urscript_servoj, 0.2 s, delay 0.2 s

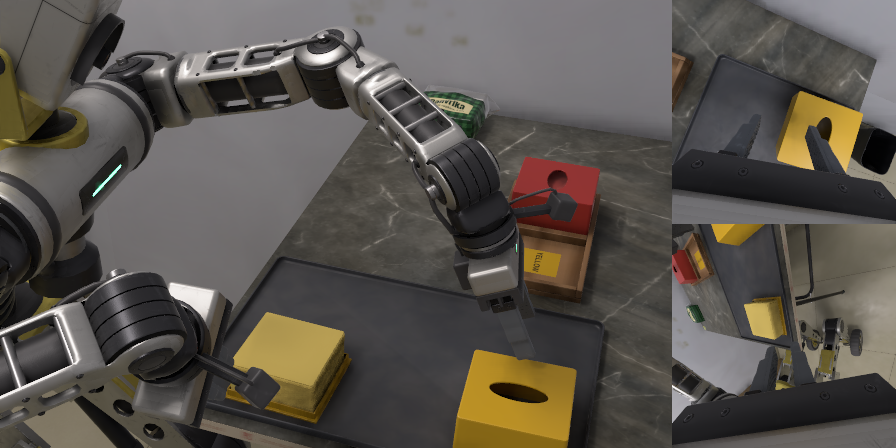R joints 146 82 -126 119 -45 78 39, 333 -234 170, 2 62 -79, -3 -79 -62, 20. L joints 106 2 -106 57 -88 74 -120, 612 1 101, 40 2 -92, 6 -100 0, 62. Torso joints 229. Base. Camera 594 -834 756, -20 82 -54, 97 24 1
servoj([2.5434, 1.4254, -2.2070, 2.0808, -0.7846, 1.3669, 0.6869]) # right
rq_move(209) # right
servoj([1.8575, 0.0299, -1.8487, 0.9943, -1.5388, 1.2865, -2.1030]) # left
rq_move(111) # left
set_torso([0.229])
set_base([0.000, 0.000, 0.0000])

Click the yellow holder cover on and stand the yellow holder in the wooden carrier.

servoj([1.8358, -0.0312, -1.8201, 0.9229, -1.5262, 1.2661, -2.2292]) # left
